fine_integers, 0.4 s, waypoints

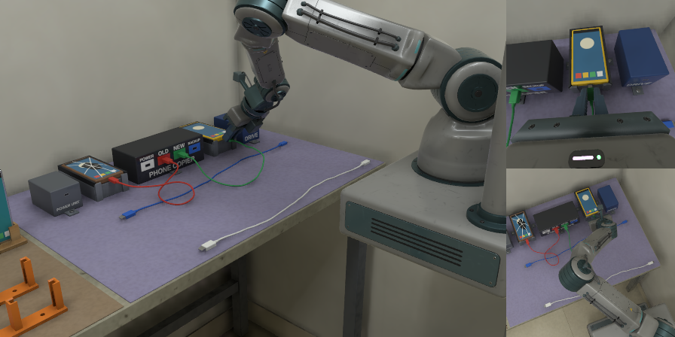R 687 -1 54, 67 2 -74, 2 -100 0, 12. Camera -340 937 537, 65 -65 -38, -71 -70 -2
68738,-127,5363,-29178,-337,-11301,1178

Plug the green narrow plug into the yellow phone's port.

69849,-148,5460,-29182,-332,-11295,0
